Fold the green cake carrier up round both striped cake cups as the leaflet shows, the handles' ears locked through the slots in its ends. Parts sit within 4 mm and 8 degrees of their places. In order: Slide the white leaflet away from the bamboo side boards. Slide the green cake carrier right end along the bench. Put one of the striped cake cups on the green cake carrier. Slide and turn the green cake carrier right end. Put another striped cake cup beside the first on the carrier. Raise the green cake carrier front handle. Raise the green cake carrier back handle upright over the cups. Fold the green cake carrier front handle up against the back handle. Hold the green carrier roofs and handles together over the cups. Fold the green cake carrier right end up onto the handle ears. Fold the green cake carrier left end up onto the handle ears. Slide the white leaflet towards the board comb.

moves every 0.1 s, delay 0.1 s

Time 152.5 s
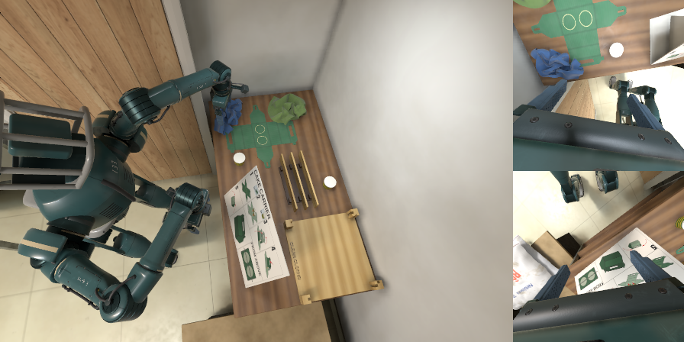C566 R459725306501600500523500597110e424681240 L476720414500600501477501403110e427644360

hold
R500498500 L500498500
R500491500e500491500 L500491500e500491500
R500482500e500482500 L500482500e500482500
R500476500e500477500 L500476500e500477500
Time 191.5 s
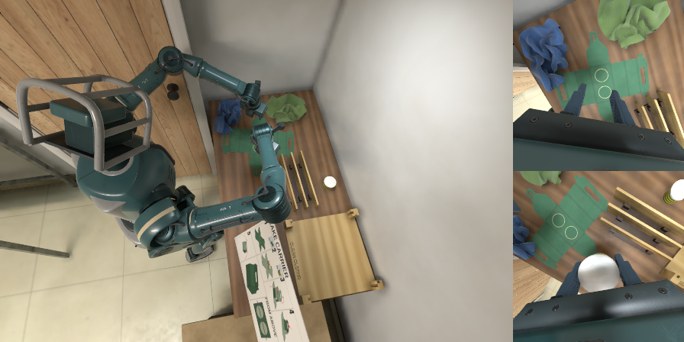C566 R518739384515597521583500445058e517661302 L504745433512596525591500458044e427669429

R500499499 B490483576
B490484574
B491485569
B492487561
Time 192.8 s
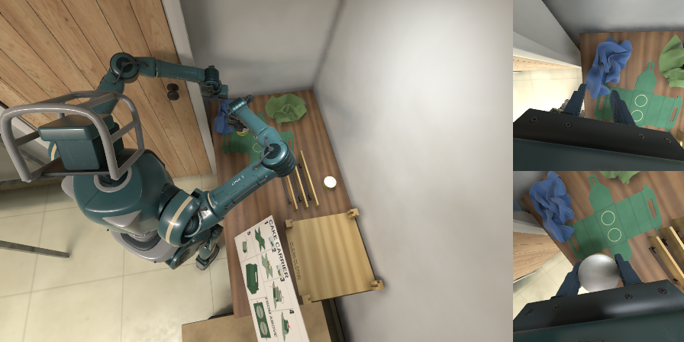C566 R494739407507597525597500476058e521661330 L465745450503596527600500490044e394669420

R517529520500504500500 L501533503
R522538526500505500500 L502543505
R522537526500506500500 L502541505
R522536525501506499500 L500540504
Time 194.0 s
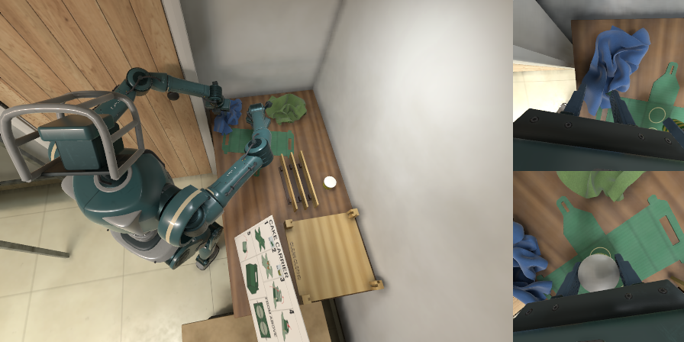C566 R516783435511597523591500457058e507700354 L466771452503596527600500490044e399685420

hold
hold
R500499499500501500500
hold
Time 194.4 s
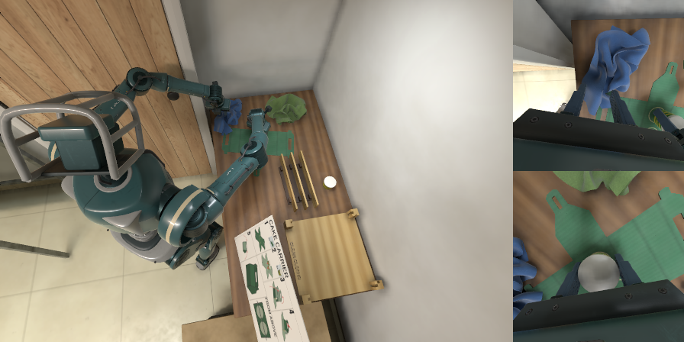C566 R516788435511597523590500457058e506702355 L466771452503596527600500490044e399685420

hold
R500505500
R499510500
R499510499
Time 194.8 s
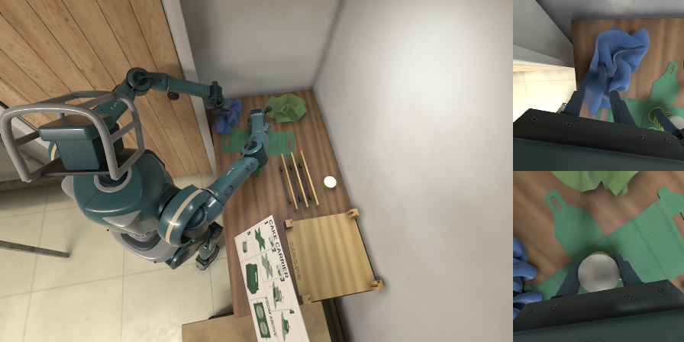C566 R516789435511597523590500457058e505704355 L466771452503596527600500490044e399685420

R500505500
R500503500
R499502500500500500518
hold
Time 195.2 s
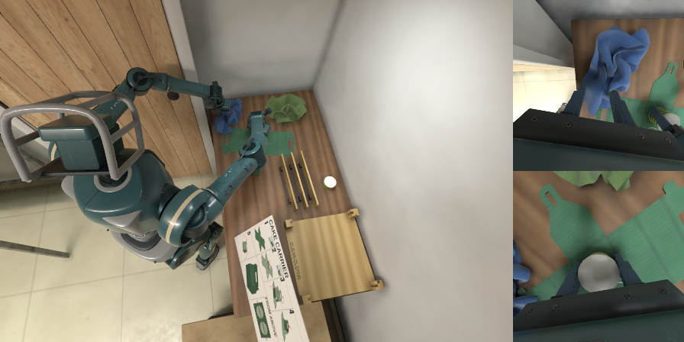C566 R516792435511597523590500457058e505705355 L466771452503596527600500490044e399685420

hold
R500500500
R500496500500500500524
R500478498
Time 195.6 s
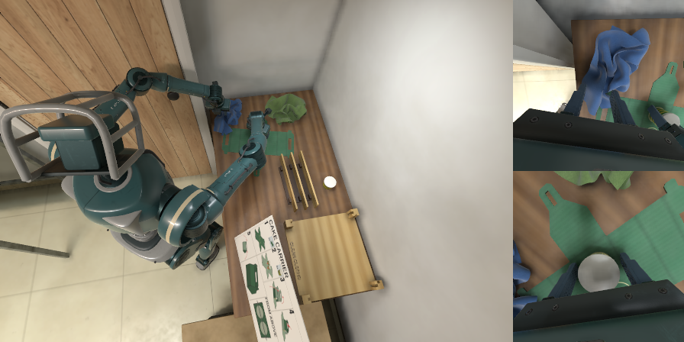C566 R516792435511597523590500457080e505705355 L466771452503596527600500490044e399685420

R500461493499498500500
R498468481496493502500e521468485
R496487468491488503500
R495500460489485504500
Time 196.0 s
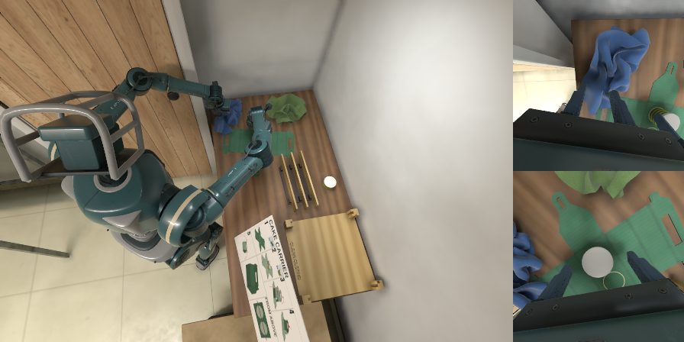C566 R515780429509598520593499463100e513693350 L466771452503596527600500490044e399685420

R494503457489484504500 L500503500
R494504456489484504500 L500518500
R494506456489485503500 L500534500
R495514457492489502500 L500543500e505535496
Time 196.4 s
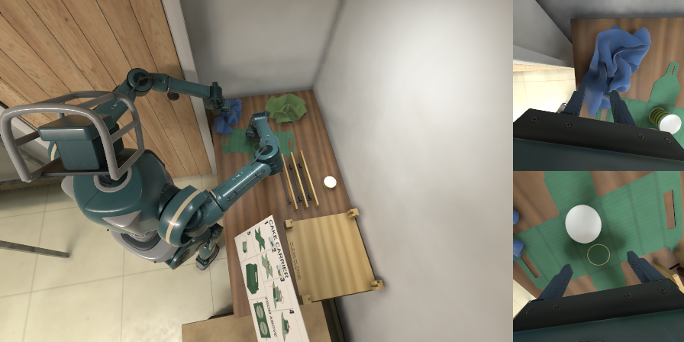C566 R514781411502600506599499485100e520690342 L466776452503596527600500490044e401690420

R495524457495494502500 L500542500e503537495
R497532468498497501500e510518483 L500535499
R498533483 L501525500
R499523493 L501515500
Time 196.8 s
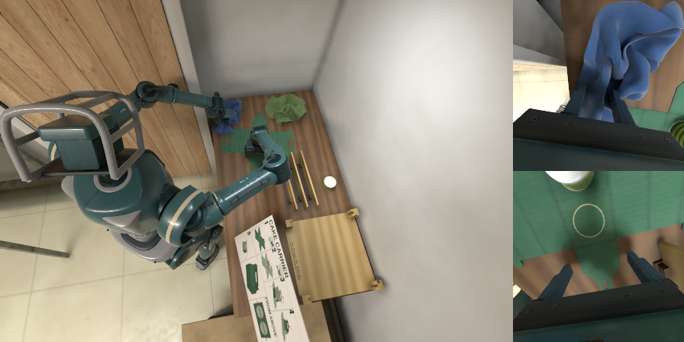C566 R512792397500600500600500494100e525696335 L466792452502596527600500490044e403703417

hold
hold
R500504499499500500474 L499503500500500500490
L499503500500500500490
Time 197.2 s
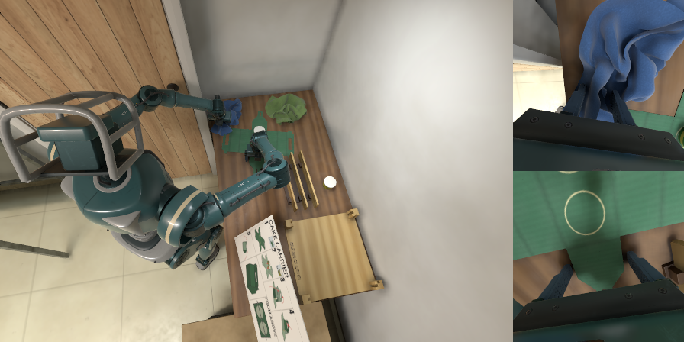C566 R512795396500600501600500494100e525697335 L466794452503596527600499490044e403703417

L499503500500500501490
hold
L501502499500500500497
hold
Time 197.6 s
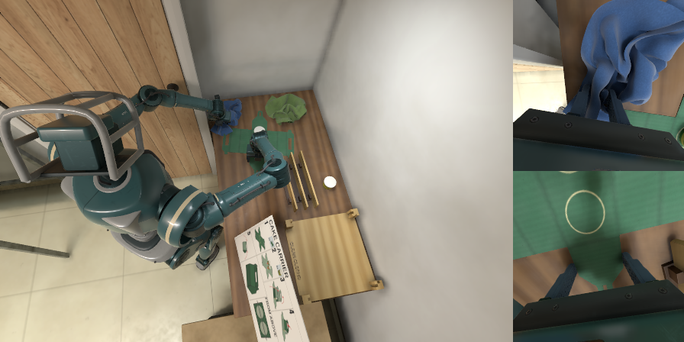C566 R512795396500600500600500494083e525697335 L466794452502596528600500490030e403703417

hold
L500502500499500500500
L500502500499500500490
L500502500499500500490
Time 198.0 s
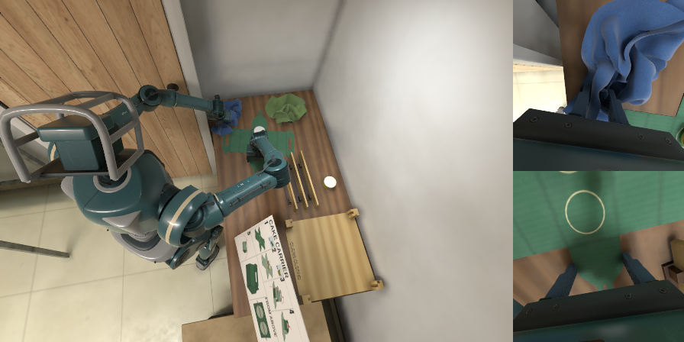C566 R512795396500600500600500494083e525697335 L466794452503596528600500490021e403703417

L501502499500500500494
hold
hold
hold
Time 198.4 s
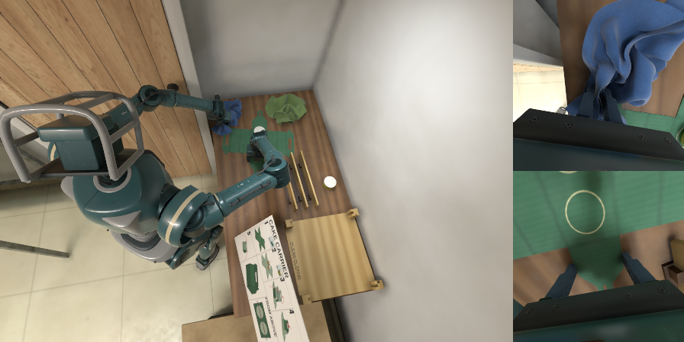C566 R512795396500600500600500494083e525697335 L466794452502596528600500490017e403703417

L501503500499500500492
L501502500499500500492
L500503499499500500495
L500503499499500500495
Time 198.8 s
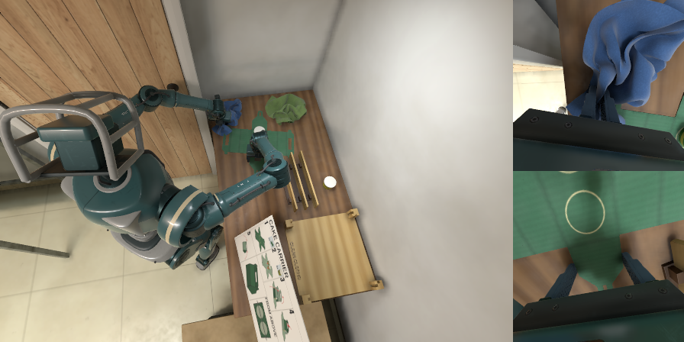C566 R512795396500600500600500494083e525697335 L466793452502596528600500490008e403704417

R500504500
hold
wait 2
L500502499500500500490
hold
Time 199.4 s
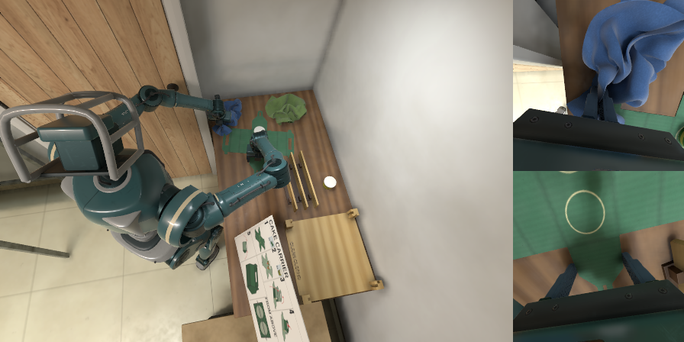C566 R512795396500600500600500494083e525697335 L466793452503596528600500490005e403703417

hold
hold
R501502500
R503500499500499500500
R505499498500497500500
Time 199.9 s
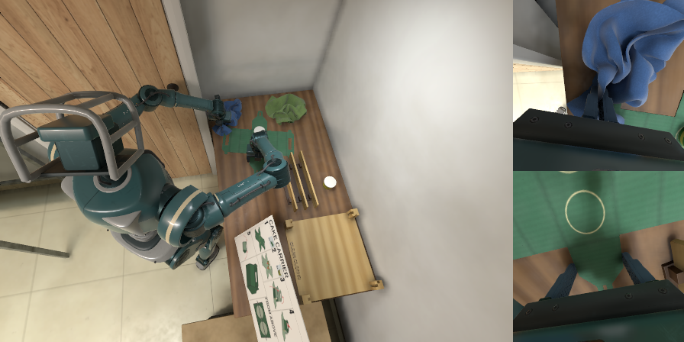C566 R513795395500600500600500495083e525697335 L466793452503596528600500490005e403703417

R507499497500496500500 L499502500
R510500495499496499500
R513500493499495499500
R515500491499494499500
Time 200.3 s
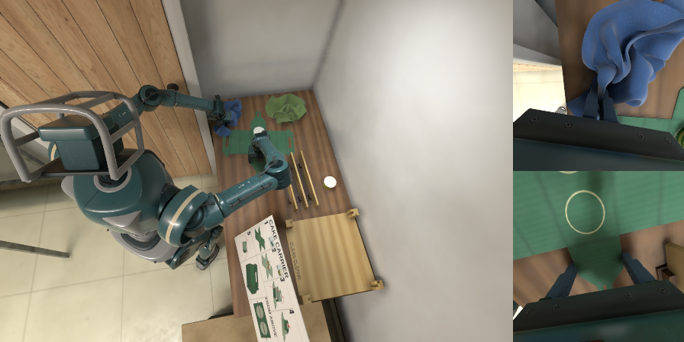C566 R515794394499600500600501503083e526697333 L466794452503596528600500490006e403703417

R516501490499493499500
R515501488499492499500
R515501486498492498500
R514502485498492498500
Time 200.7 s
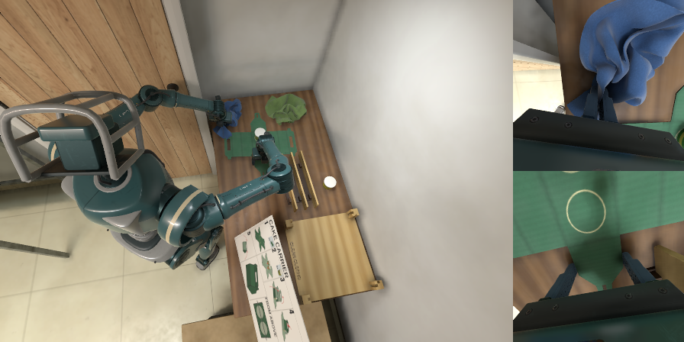C566 R520794392498600502599501512083e528696329 L467794451504596527599499490006e403703416

R513502485497492498500
R512503486497493498500
R506501492499494499500
R503501496
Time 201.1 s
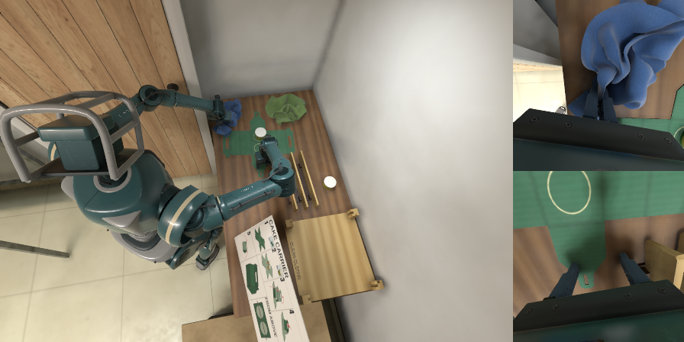C566 R523794388500600500598500521074e529696326 L466793452503596528600500490005e403703417

hold
hold
R500500500500500500500 L500500500
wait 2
R500500501
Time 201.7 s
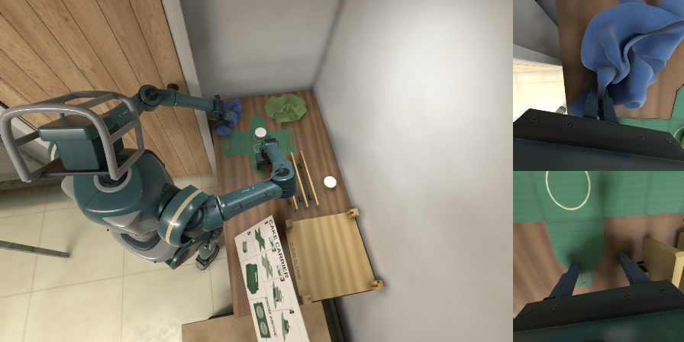C566 R524794387500600500598500522074e530696326 L466793452503596528600500490005e403703417

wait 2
R495493506500503500526
R489486513500507500500
R483489520500511500500 L500501501
R481500521500513500500
